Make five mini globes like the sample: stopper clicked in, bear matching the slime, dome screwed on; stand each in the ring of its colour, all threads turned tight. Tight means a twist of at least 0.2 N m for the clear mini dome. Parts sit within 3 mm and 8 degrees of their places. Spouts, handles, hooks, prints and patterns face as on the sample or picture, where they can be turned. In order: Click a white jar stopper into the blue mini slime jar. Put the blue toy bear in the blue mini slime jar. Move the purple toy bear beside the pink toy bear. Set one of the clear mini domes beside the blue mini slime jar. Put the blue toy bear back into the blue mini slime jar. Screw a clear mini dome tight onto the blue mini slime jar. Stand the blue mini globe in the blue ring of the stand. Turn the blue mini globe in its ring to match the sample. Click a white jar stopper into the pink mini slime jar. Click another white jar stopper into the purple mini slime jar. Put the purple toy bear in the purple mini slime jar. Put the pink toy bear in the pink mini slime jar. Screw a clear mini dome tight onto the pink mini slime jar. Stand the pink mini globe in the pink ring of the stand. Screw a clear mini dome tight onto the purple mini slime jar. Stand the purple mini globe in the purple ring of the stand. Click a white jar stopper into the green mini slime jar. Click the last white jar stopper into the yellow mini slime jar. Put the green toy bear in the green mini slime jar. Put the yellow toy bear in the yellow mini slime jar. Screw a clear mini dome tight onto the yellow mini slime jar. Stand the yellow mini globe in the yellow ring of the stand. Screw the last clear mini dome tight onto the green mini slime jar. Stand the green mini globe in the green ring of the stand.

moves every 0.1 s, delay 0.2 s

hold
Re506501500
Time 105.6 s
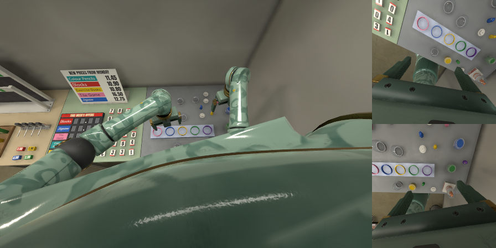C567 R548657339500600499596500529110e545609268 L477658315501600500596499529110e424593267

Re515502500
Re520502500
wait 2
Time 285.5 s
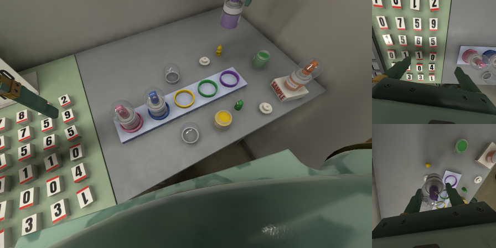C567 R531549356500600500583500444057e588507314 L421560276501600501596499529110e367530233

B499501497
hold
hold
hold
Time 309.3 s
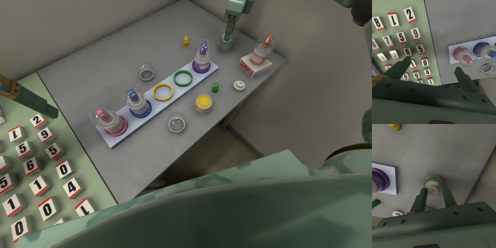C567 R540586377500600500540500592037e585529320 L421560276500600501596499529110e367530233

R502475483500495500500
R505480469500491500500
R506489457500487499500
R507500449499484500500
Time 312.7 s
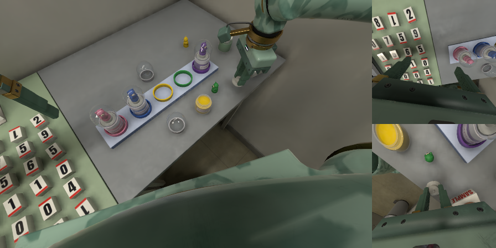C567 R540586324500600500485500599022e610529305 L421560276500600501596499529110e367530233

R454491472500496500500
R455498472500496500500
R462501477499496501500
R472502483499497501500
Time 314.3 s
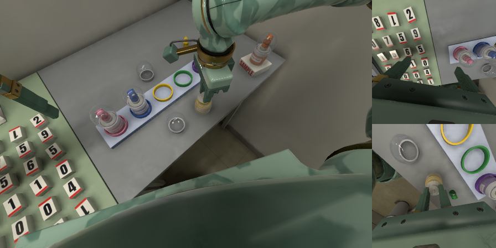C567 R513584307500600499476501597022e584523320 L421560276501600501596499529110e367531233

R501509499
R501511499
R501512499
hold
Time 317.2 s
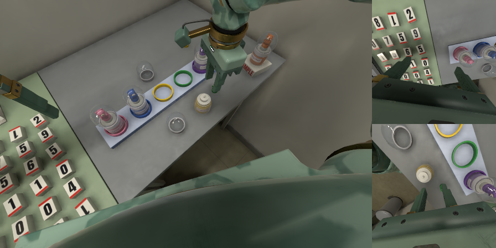C567 R519580316500600499463501593037e592524317 L421560276501600501596499529110e367531233

R506507508501497500500
hold
hold
hold
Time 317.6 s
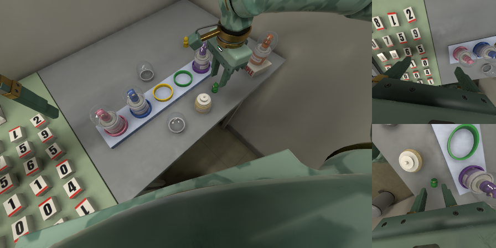C567 R524585323500600499454501589037e596529315 L421560276501600501596499529110e367530233

hold
R500499500500500500505
hold
R500500499
R500509499
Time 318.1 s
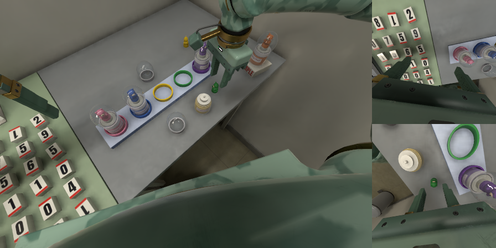C567 R525585323500600500453500588043e596530315 L421560276500600501596499529110e367530233

R499520499
R500525499
R500523500
R500517500
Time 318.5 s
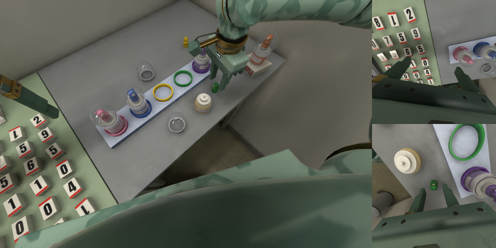C567 R524591323500600499453501588042e596532315 L421560276500600501596499529110e367530233

R500511499
R500505499
hold
hold
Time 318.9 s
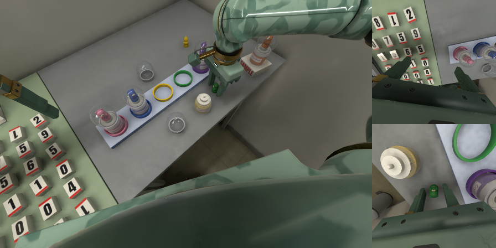C567 R524598323500600499453501588042e596537315 L421560276500600501596499529110e367530233

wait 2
R500500499500500500460
R500500499500500500460
R500500499500500500460
hold
R500497500
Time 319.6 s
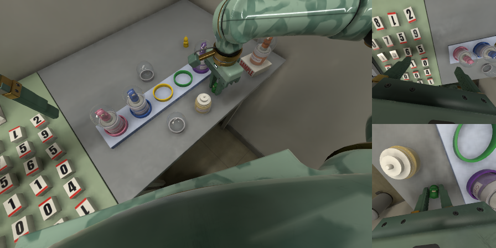C567 R524598323500600499453500588025e596537315 L421560276500600501596499529110e367530233

R501492501500501500500
R502484505501503500500
R503475511500507500500
R505469521500513500500
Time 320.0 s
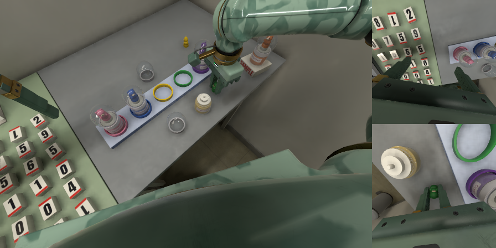C567 R524596323500600500454500589020e596536315 L421560276501600501596499529110e367530233

R509469533500521500500
R512473544500528500500
R513478552500533500500
R514483556500536499500
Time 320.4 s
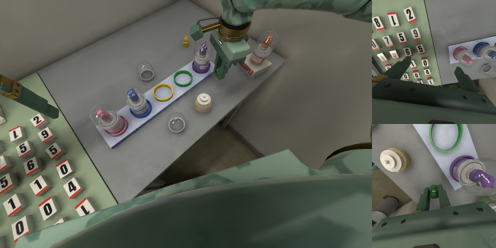C567 R527585332500600500471500596020e597529315 L421560276500600501596499529110e367531233

R515488558501537499500
R515492558501537500500
R515496556501535500500
R513500549501531499500
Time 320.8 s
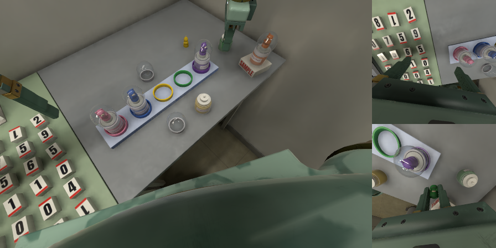C567 R532578352500600498514502599020e593524316 L421560276500600501596499529110e367530233

R509503536502523499500
R505504522502514499500
R503502510501507500500
R501501502
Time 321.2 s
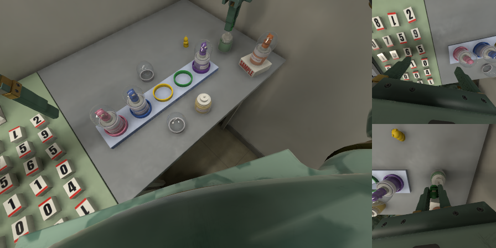C567 R538577375500600499561501580020e584523320 L421560276500600501596499529110e367530233

hold
R500500499
R501502499
R501507498
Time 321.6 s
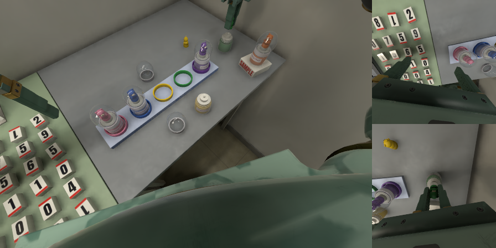C567 R538578378500600500565500576020e583524320 L421560276500600501596499529110e367530233

R502511497
R501511497
R501509498
R500505499
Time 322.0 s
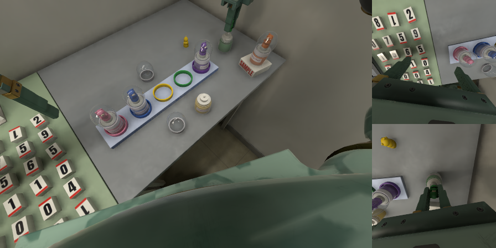C567 R539580377500600500565500576020e584525320 L421560276501600501596499529110e367530233

R500503500
hold
hold
R500500499500499500522
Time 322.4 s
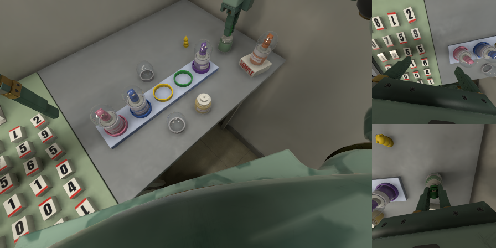C567 R539583377500600500565500576020e584527320 L421560276501600501596499529110e367530233

hold
hold
hold
R500497500
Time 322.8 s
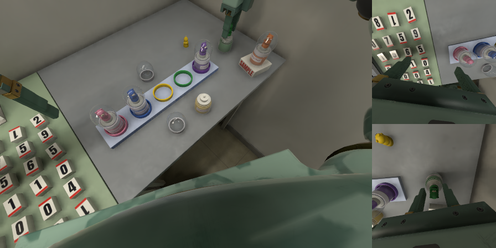C567 R539584377500600500565500576042e584527320 L421560276501600501596499529110e367530233

R500492500
R500484500
R498475500
R493470500
R483473501
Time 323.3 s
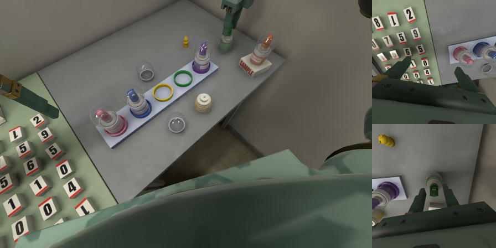C567 R539580377500600500565500576042e584525320 L421560276500600501596499529110e367530233

R471483502
R459497503500499499500
R453510504
R451520504500499500500
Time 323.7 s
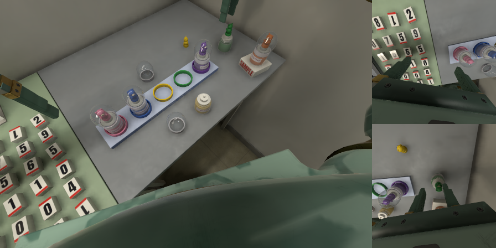C567 R532570378500600500565500576042e577520321 L421560276500600501596499529110e367530233

R453524504501499501500
R456527504501499501500
R462525504501499500500
R473519503
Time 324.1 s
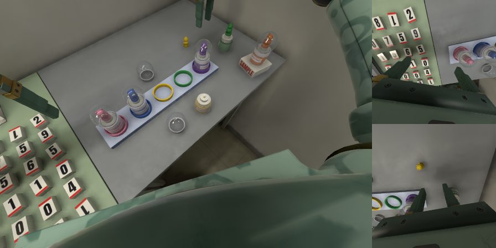C567 R515576379501600499564500577042e559524324 L421560276500600501596499529110e367530233

R483512501
hold
hold
hold
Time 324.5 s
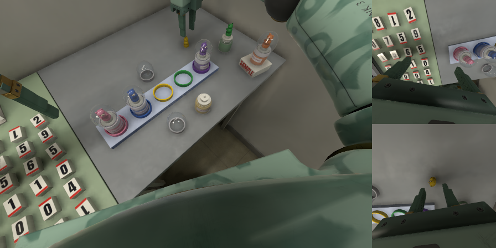C567 R500585381501600500563500578042e545530323 L421560276500600501596499529110e367530233

hold
R500511500
R500522500
R500526500
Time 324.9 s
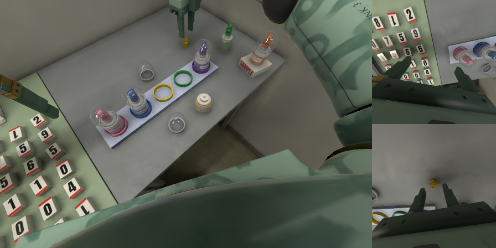C567 R500586381501600500563499578042e544530323 L421560276500600501596499529110e367530233

R500521500
R500515499
R500510499
hold
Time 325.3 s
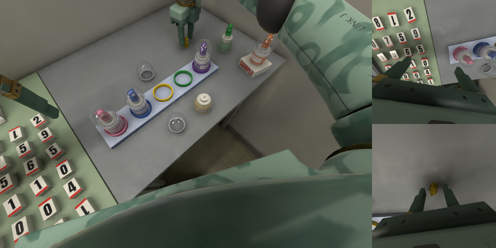C567 R500595381501600500563499578042e544535323 L421560276501600501596499529110e367530233

hold
hold
hold
hold
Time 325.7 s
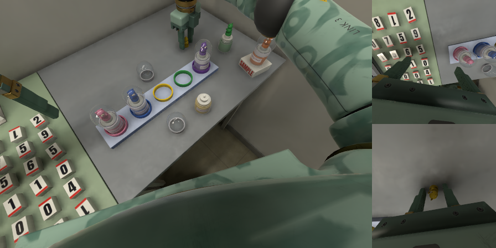C567 R500598381501600500563499578042e543536323 L421560276501600501596499529110e367530233

hold
R500499500500499501460
R500499500500499501460
R500500499500500500460
hold
R500497499
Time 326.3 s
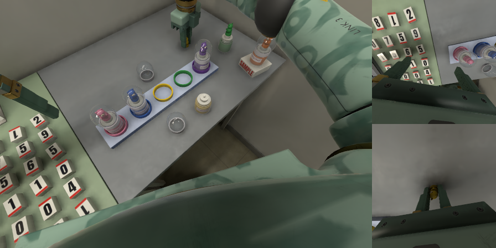C567 R500598381500600500562500578021e544536323 L421560276500600501596499529110e367530233

R501491498500499500500e503492501
R502481494500496500500e512485502
R503471487500492500500
R504465480500487500500
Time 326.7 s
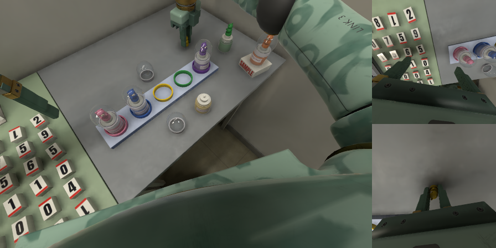C567 R500596380500600500561500579020e544535323 L421561276501600501596499529110e367531233

R505461473499482500500
R506459468499480500500
R506458466499479500500
R506459464499477500500
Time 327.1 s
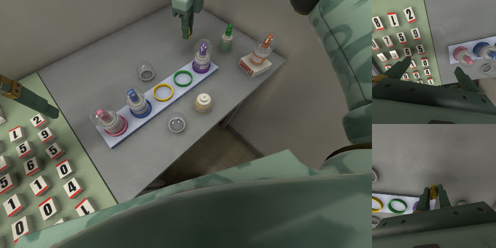C567 R501581371500600501544500590020e555527324 L421560276501600501596499529110e367530233

R506461461499475500500
R507468457499472499500
R509477451499468499500
R509491446499465500500
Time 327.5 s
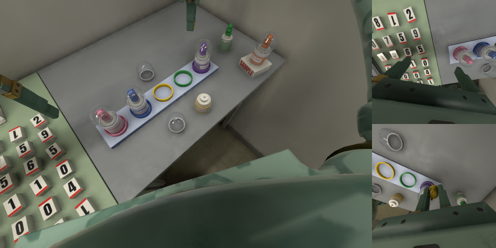C567 R504565356499600501512499599020e567518323 L421560276501600501596499529110e367531233

R510505443499463500500
R510517443499462499500
R509523444499463499500
R509526445499464500500
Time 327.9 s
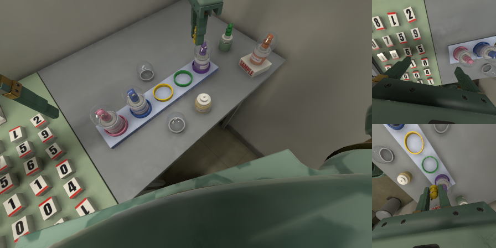C567 R507563334500600501462499593020e577517321 L421560276501600501596499529110e367531233

R509527448499466500500
R507523456499472500500
R505517468499480500500
R503510482500488500500
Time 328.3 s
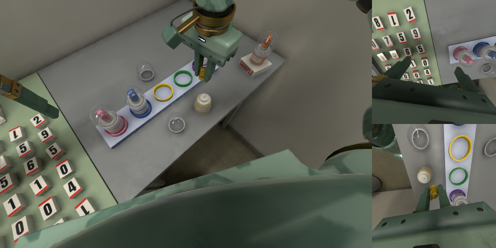C567 R510572315500600500426500567020e582525321 L421560276501600501596499529110e367531233

R501504492
R500501498500498500500
hold
hold
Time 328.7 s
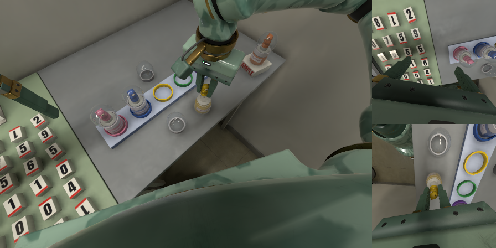C567 R512577306500600500414500551020e582529321 L421560276500600501596499529110e367530233

R501505501500501500500
R502511502
R502513501
R501510500
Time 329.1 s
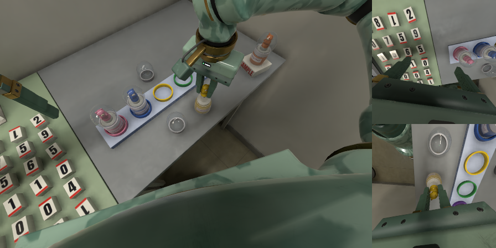C567 R512578306500600500414500551020e582529321 L421560276500600501596499529110e367530233

R500506499
R500504500
hold
hold
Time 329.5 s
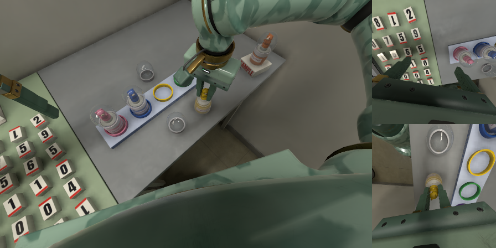C567 R512583306500600500414500551020e583533321 L421560276501600501596499529110e367530233

R500500499500500500540
R500500499500500500540
R500500500500500500540
R500500500500500500528
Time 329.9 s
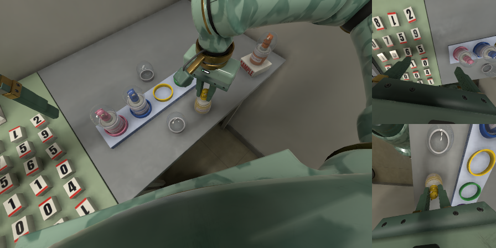C567 R512583306500600500414500551035e583533321 L421560276501600501596499529110e367530233

hold
hold
R500499499500499500500
R498494497500496500500
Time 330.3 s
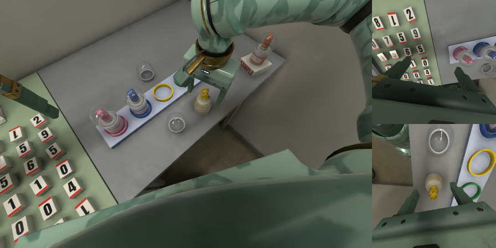C567 R512583306500600499414500551078e583533321 L421560276501600501596499529110e367530233

R495488495500492500500
R490479491500485500500
R486473488500478500500
R483472486500472500500
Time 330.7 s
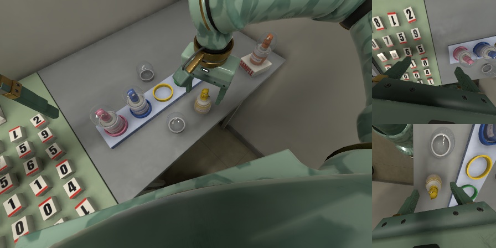C567 R511580305500600499410500544078e582532321 L421560276500600501596499529110e367530233

R480477483500468500500
R478490481500464500500
R476503480500462500500
R477515481500463500500e465528504
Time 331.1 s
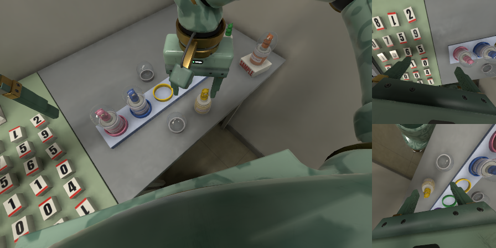C567 R503570299500600500400500503078e572525323 L421560276500600501596499529110e367530233

R479520482500466501500
R485518486500475501500
R490512491500484501500
R495506495500492500500
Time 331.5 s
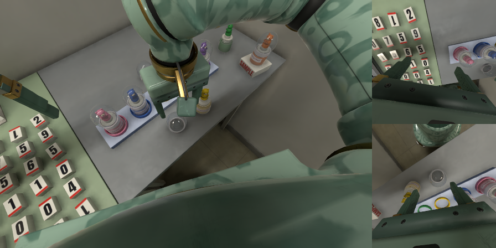C567 R495575292501600500409500458078e557534325 L421560276500600501596499529110e367530233

hold
hold
hold
R500514500
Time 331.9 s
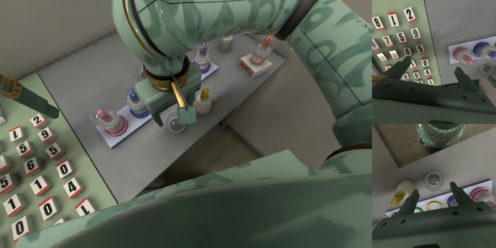C567 R492579290501600499417500444078e553539324 L421560276500600501596499529110e367531233

R500527500
R501532499
R501527499
R501520499e503523495
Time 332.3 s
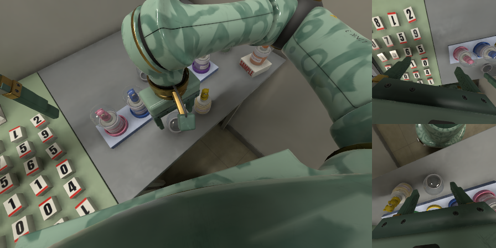C567 R492586290501600499417500444078e554544324 L421560276501600501596499529110e367531233

R500512500
R500506500
hold
hold
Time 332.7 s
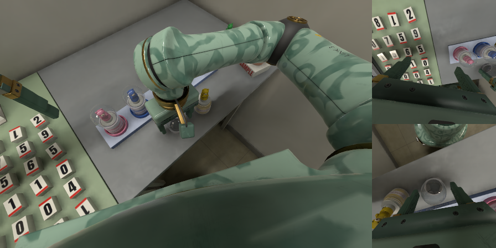C567 R492594290501600499417500444078e555553322 L421560276501600501596499529110e367531233

hold
R500499500500500501460
R500499500500500501460
R500499499500500500460
R500500499500500500490
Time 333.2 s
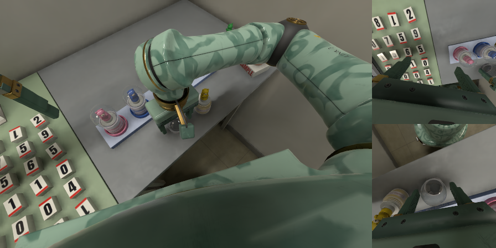C567 R492594290500600499417500444061e555554322 L421561276501600501596499529110e367531233

R501497500500499500490
R501491500500499500490
R503482502500496500500
R506473504500492500500
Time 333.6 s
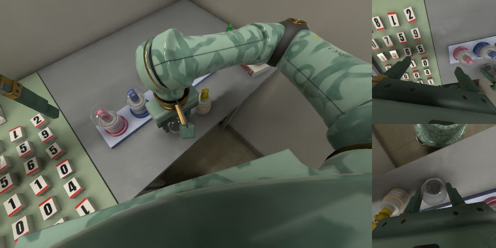C567 R492593290500600499417499444058e555553322 L421561276501600501596499529110e367531233

R511466507500487500500
R515462509500482500500
R517461511500478500500
R518462512500476499500
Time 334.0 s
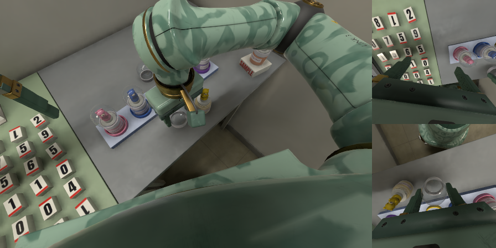C567 R494583292500600499424499435058e557545324 L421561276501600501596499529110e367531233

R521467514500473499500e525473500
R524474517500469500500e533475497
R528485519500464500500e538482494
R531496521501460500500e540493491
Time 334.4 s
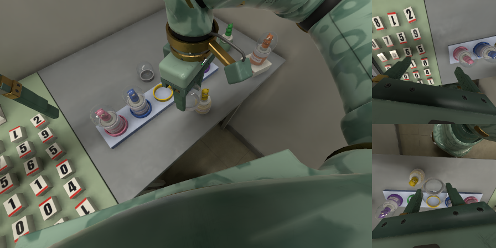C567 R502568297500600499451499413058e566533325 L421560276501600501596499529110e367531233

R528504519501464499500e535503491
R521505514500473499500e525504492
R512503508500484500500e514503495
R505501503500493500500e506500498
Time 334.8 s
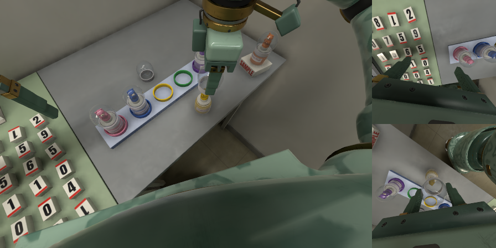C567 R514565305499600499501499400058e582530321 L421560276501600501596499529110e367530233

hold
hold
R500500499
R495502499501500500509
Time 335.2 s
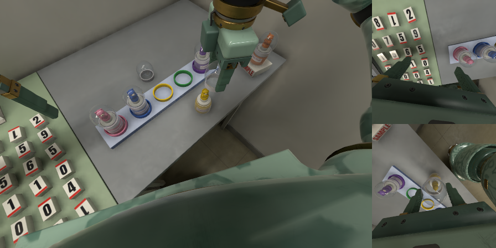C567 R517565307500600499516499401058e586530320 L421560276501600501596499529110e367530233

R487506498
R485513497
R491521498
R498525499
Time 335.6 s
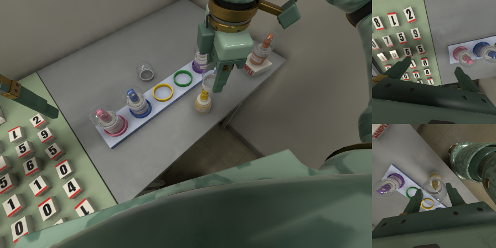C567 R515567307500600500516500401058e583531321 L421560276500600501596499529110e367530233

R501525499
R501521499500500500509
R500514500
R500507500500500500509
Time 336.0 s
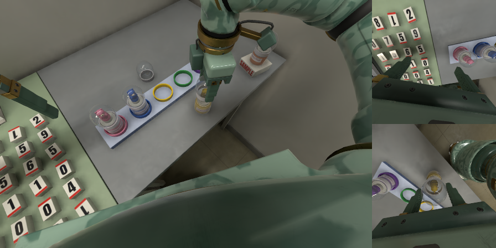C567 R512576306500600500515500401059e581539321 L421560276500600501596499529110e367530233

hold
hold
hold
R500503499
